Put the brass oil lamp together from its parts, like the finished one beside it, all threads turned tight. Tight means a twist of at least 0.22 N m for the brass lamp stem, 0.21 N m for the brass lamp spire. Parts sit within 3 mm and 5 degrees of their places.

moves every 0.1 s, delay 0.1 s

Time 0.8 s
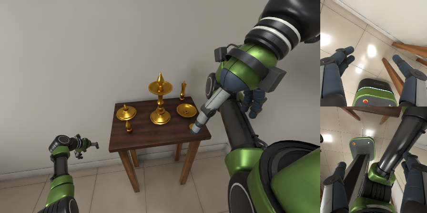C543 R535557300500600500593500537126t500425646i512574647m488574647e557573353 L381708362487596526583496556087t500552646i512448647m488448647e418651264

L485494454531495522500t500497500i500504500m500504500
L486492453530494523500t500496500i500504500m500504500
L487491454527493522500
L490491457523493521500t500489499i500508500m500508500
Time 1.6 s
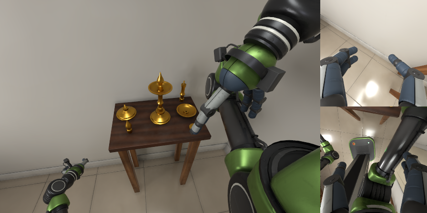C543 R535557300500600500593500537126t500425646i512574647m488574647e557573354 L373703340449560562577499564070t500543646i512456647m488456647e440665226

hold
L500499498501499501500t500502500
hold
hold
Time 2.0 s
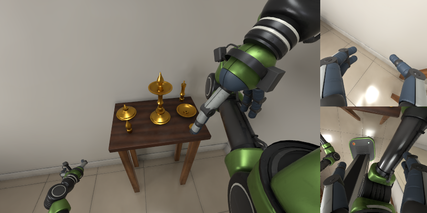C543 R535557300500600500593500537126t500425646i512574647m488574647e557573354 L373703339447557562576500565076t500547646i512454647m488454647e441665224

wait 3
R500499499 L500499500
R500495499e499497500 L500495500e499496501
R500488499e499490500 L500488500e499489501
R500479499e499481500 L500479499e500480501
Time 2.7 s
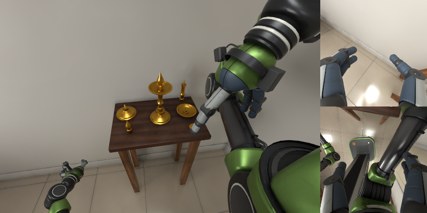C543 R535557300500600500593500537126t500425646i512574647m488574647e557572354 L373702339447558562576500565076t500547646i512454647m488454647e441664224

R500471498e499472500 L500471499e500474500
R500465498e499467500 L500465499e500471500
R500466498e499467500 L500466499e500471500
R500468499e499470500 L500468499e500471501
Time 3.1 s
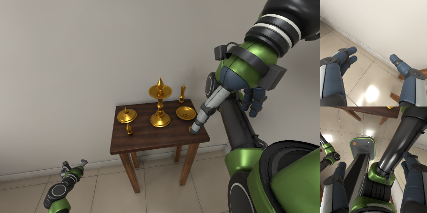C542 R539551301500600500593500538126t500425646i512574647m488574647e561565355 L377696339447557562576500565076t500547646i512454647m488454647e446658225

R500471499e499472500 L500471499e499471501
R500470499e499472500 L500470500e499471501
R500471499e499473500 L500471500e499471501
R500471499e499472500 L500470499e499471501
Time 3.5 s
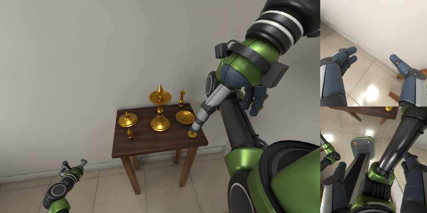C543 R535551299500600500593500538126t500425646i512574647m488574647e556565352 L372696337447558562576500565076t500547646i512454647m488454647e441659222

R500472499e499473500 L500471499e500471501
R500473499e499474500 L500472499e500471501
R500477498e499478500 L500477499e499471501
R500483498 L500484499e499478501
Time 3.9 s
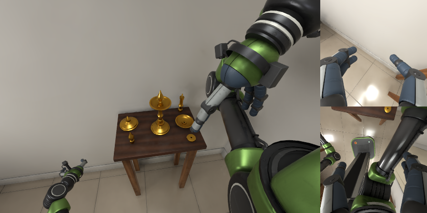C542 R532551304500600500592500538126t500425646i512574647m488574647e553566357 L369697340446558561575500566076t500547646i512454647m488454647e439659226

hold
hold
hold
R500499499
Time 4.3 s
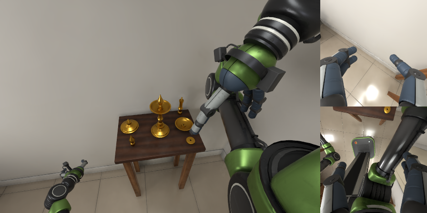C542 R536553301500600500592500538126t500425646i512574647m488574647e557569355 L373699338446558562575500566076t500547646i512454647m488454647e443661224

hold
hold
B500501499
B500507493
B499517483
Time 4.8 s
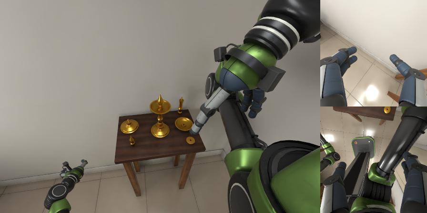C542 R536553301500600500593501538126t500425646i512574647m488574647e557569354 L373699339446558562576500565076t500547646i512454647m488454647e442661224

B499530471
B498542460
B499552450
L498500499 B499560442
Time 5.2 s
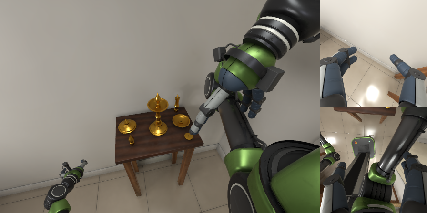C542 R531555296500600500594501535126t500425646i512574647m488574647e553571349 L370701339448558563577500563076t500547646i512454647m488454647e436663222

B500565437
B500569433
B500569432
B500568433
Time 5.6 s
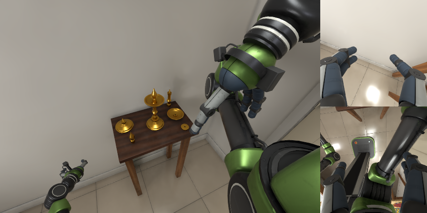C542 R533555298500600500594500533126t500425646i512574647m488574647e557571350 L373700344449558564579500562076t500547646i512454647m488454647e436663226

B499564437
B499559443
B499551451
B499541460
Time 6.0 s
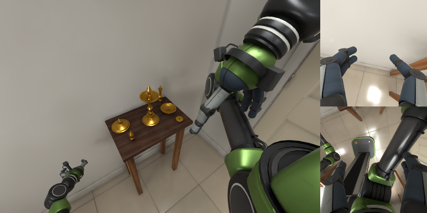C542 R533553298500600500594500534126t500425646i512574647m488574647e557569351 L372700342449558564578500563076t500547646i512454647m488454647e437661225

B499529471
B499517483
hold
hold
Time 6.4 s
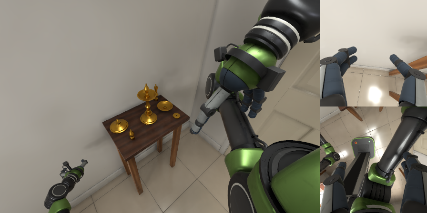C543 R538553300500600500592500538126t500425646i512574647m488574647e560569354 L376699337446558561575500566076t500547646i512454647m488454647e446661223

hold
hold
hold
hold
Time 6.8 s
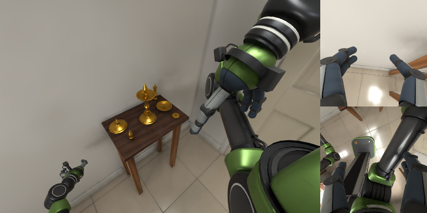C542 R536553300500600500593500538126t500425646i512574647m488574647e558568353 L374699338447558562576500565076t500547646i512454647m488454647e443661223

hold
hold
hold
R500502504493498501500t500506500i500494500m500494500
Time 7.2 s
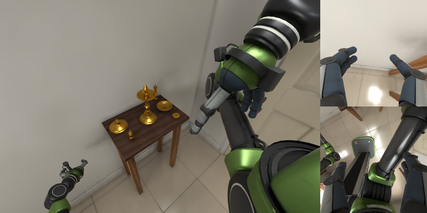C542 R537553300500600500593500538126t500425646i512574647m488574647e558568353 L374699338447558562576500565076t500547646i512454647m488454647e443661223

R500505509485496501500t500512500i500488500m500488500
R499509516475494502500t500511500i500489500m500489500
R500512522467493503500t500511499i500490499m500490499
R499515525462492504500t500511499i500489499m500489499
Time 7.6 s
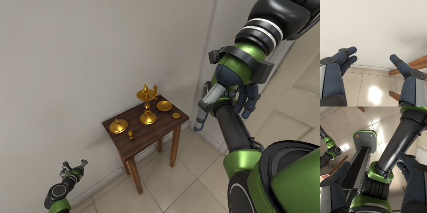C542 R537555304498598479591510541105t500438646i512560647m488560647e556582352 L374699338447558562576500565076t500547646i512454647m488454647e443661224

R500516526460492505500t500511500i500489500m500489500
R499517525460492506500t500512500i500488500m500488500
R499518525460492506500t500508501i500494501m500494501
R499518525459492506500t500502500i500498500m500498500
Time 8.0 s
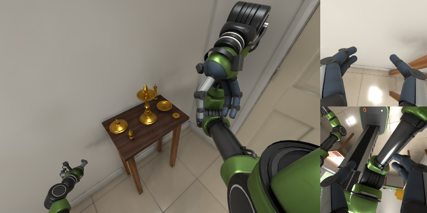C543 R537560311497580439585533540078t500452646i512547647m488547647e554607345 L375699336446558561575500566076t500547646i512454647m488454647e445661222

R499519525459492507500t500504500i500496500m500496500
R499519525459492507500t500513499i500490500m500490500
R499520525459493508500t500503500i500498500m500498500
R498521526458493508500t500497500
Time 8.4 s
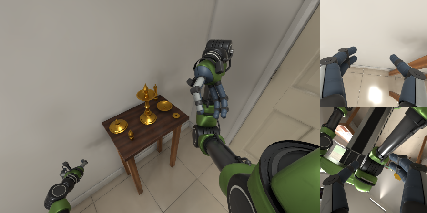C543 R537565318500545411579555527064t500460645i512541647m488541647e551626333 L375699336446558561575500566076t500547646i512454647m488454647e445661222

R498522526457493508500
R498523526456492508500
R498524526456492509500
R498525526455492509500
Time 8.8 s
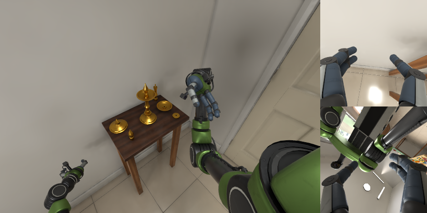C542 R536570326504500400573569503073t500454646i512544647m488544647e548640318 L374699338447558562576500565076t500547646i512454647m488454647e443661223

R497526527454491509500
R496528527453490509500
R495530528451490510500
R495532530449489510500
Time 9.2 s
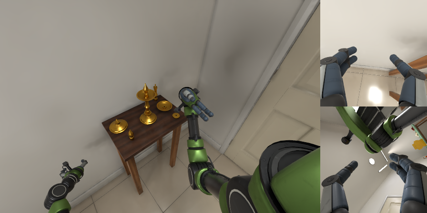C542 R535577335516454413567570475073t500454646i512544647m488544647e545651301 L374699338447558562576500565076t500547646i512454647m488454647e443661223

R495534533446488510500
R495537536445486509500
R495539539443485509500
R496542542443484508500
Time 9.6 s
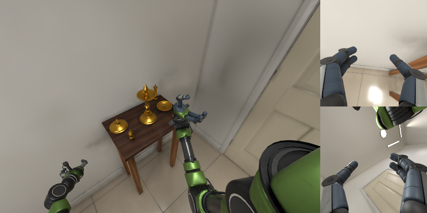C542 R534587347532417455566554447073t500454646i512544647m488544647e545658280 L374699338447558562576500565076t500547646i512454647m488454647e443661223

R496543545442483508500
R497545549442483507500
R497545552442483507500
R498545553443484506500
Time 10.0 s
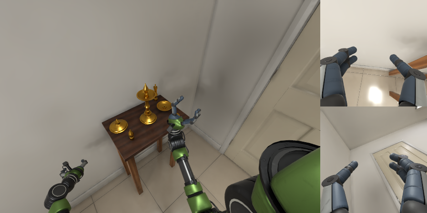C542 R533600364542411517573522435073t500454646i512544647m488544647e548661261 L374699338447558562576500565076t500547646i512454647m488454647e443661224

R499544553444484505500
R499542551446483505500
R500541549449484505500
R499540546451483506500
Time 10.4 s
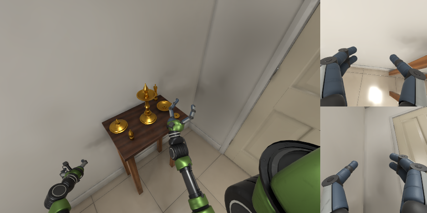C542 R532615382538439569583491445073t500454646i512544647m488544647e551660252 L374699338447558562576500565076t500547646i512454647m488454647e443661224

R498540544453483506500
R495542542454482506500
R493545541454481506500
R493549540453480507500
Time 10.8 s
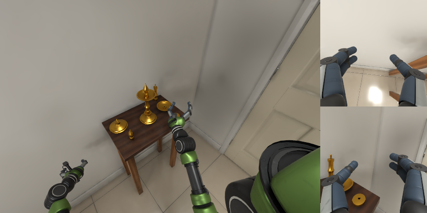C542 R531629397526482595592475470073t500454646i512544647m488544647e549661258 L374699338447558562576500565076t500547646i512454647m488454647e443661224

R494550539452479508500
R497548536452478509500
R501544532453478508500
R504537524460481507500
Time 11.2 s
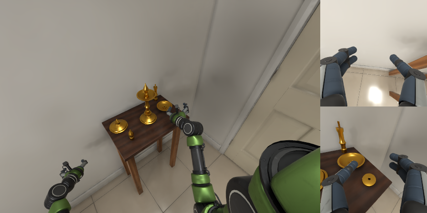C542 R529646409503532595597477504073t500454646i512544647m488544647e548659278 L374699338447558562576500565076t500547646i512454647m488454647e443661224

R506531516469486505500
R505523508480491503500
R504517502
R501510500
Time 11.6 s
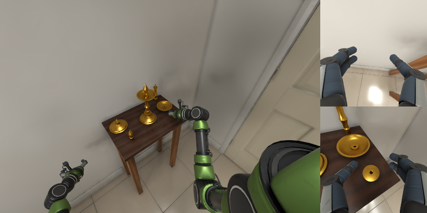C542 R530655413490556582596485522073t500454646i512544647m488544647e550655291 L374699338447558562576500565076t500547646i512454647m488454647e443661223

R501505499
hold
hold
hold
hold
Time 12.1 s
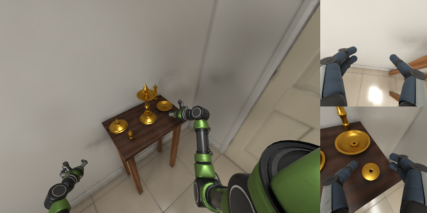C542 R530656413490557581596485522073t500454646i512544647m488544647e550655292 L374699338447558562576500565076t500547646i512454647m488454647e443661223

hold
hold
R500498498
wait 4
R499499498
R498498497
R497498495
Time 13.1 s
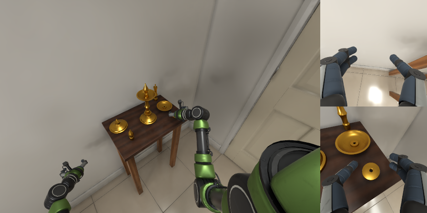C542 R530656412490557581596485522073t500454646i512544647m488544647e550655291 L374699338447558562576500565076t500547646i512454647m488454647e443661223

R497499495
R497503496
R498508497
R499513498
